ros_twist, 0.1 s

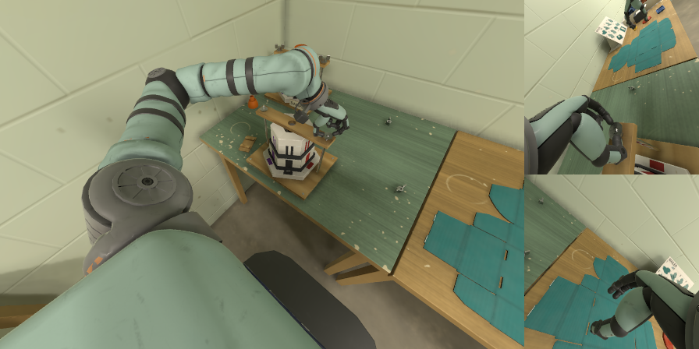R 486 -260 190, 0 0 -100, 94 -35 0, 50, tips 13 8 105, 18 71 105, 4 71 106. L 489 180 203, -1 -1 -100, -71 71 0, 12, tips 14 -22 91, 15 -55 93, 5 -38 53. Base. Head 42 50. Camera 123 52 560, 36 43 -83, 66 -74 -10

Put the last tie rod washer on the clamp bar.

right_twist: {linear: {x: 0.000, y: 0.000, z: 0.000}, angular: {x: 0.00, y: 0.00, z: 0.00}}
right_gripper: {position: 0.051}
right_thumb: {thumb_x: 0.000, thumb_y: 0.000, thumb_z: 0.000}
right_index: {index_x: 0.000, index_y: 0.000, index_z: 0.000}
right_middle: {middle_x: 0.000, middle_y: 0.000, middle_z: 0.000}
left_twist: {linear: {x: -0.001, y: 0.001, z: -0.019}, angular: {x: 0.00, y: 0.00, z: 0.00}}
left_gripper: {position: 0.014}
left_thumb: {thumb_x: 0.000, thumb_y: 0.010, thumb_z: 0.000}
left_index: {index_x: 0.000, index_y: 0.000, index_z: 0.000}
left_middle: {middle_x: 0.000, middle_y: 0.000, middle_z: 0.000}
cmd_vel: {linear: {x: 0.000, y: 0.000}, angular: {z: 0.00}}
head: {pan: 0.00, tilt: 0.00}
